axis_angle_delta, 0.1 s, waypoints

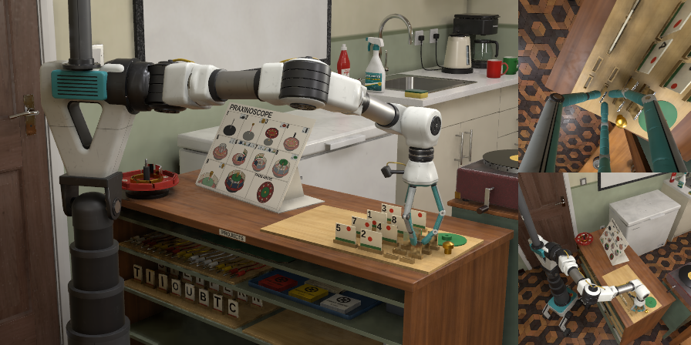R 150 -804 875, 0 0 -100, 90 -44 0, 18, tips 0 -15 199, 13 8 200, -14 8 200. Base. Camera -1827 -902 1543, 94 24 -25, 24 -97 0

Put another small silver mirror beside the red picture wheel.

position: 0.0 0.0 -0.6; rotation: -0.20 0.36 0.91 0.4; gripper: 1.8; thumb: 0.0 0.0 0.0; index: 0.0 0.0 0.0; middle: 0.0 0.0 0.0
base: 0.0 0.0 0.0
